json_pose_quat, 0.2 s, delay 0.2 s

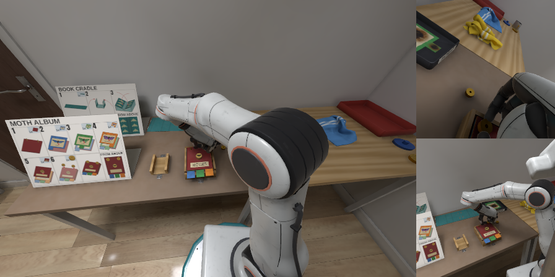R 488 198 60, 2 0 -100, 5 -100 0, 9, tips 24 45 154, 25 86 156, 9 64 89, -14 60 80, -31 59 72. Base. Camera 22 162 594, 71 4 -70, 6 -100 0
{"arm": {"position": [0.488, 0.198, 0.060], "rotation": [0.002, -1.000, -0.025, -0.010], "gripper": 0.009, "thumb": [0.024, 0.045, 0.154], "index": [0.025, 0.086, 0.156], "middle": [0.009, 0.064, 0.089], "ring": [-0.014, 0.060, 0.080], "little": [-0.031, 0.059, 0.072]}, "base": [0.000, 0.000, 0.000]}

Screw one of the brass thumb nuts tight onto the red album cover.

{"arm": {"position": [0.490, 0.202, 0.059], "rotation": [0.002, -0.916, 0.401, -0.006], "gripper": 0.000, "thumb": [0.026, 0.054, 0.151], "index": [0.026, 0.078, 0.152], "ring": [-0.015, 0.061, 0.079], "little": [-0.030, 0.059, 0.072]}}
